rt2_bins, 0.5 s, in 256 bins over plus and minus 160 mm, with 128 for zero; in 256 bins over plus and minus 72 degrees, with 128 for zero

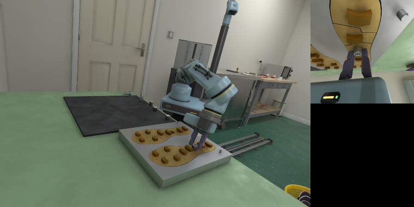R 801 195 49, 28 -12 -95, 37 93 -1, 19. Camera 1356 172 336, -92 -25 -31, -31 94 17

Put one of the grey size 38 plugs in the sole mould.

0 128 129 124 128 128 128 255
